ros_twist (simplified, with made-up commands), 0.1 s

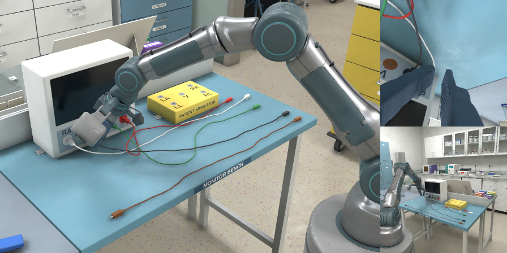R 549 542 99, 34 36 -87, -70 71 2, 17. Base. Camera -559 832 805, 76 -40 -50, -45 -89 3

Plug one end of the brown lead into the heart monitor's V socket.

twist: {linear: {x: -0.143, y: 0.014, z: -0.004}, angular: {x: 0.01, y: 0.10, z: 0.68}}
gripper: {position: 0.017}
cmd_vel: {linear: {x: 0.000, y: 0.000}, angular: {z: 0.00}}
